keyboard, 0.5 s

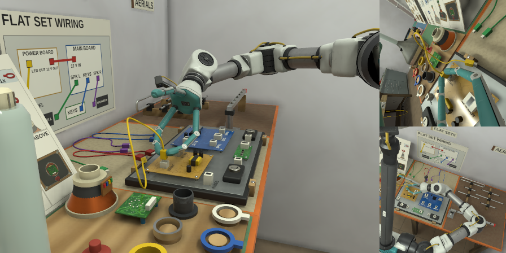R -51 232 603, -28 51 -81, 13 86 50, 93, tips 0 -138 177, 11 4 201, -9 2 201. Base. Camera 1042, 0 29 96, 100 -1 0

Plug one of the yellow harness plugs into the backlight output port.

> f1 x16
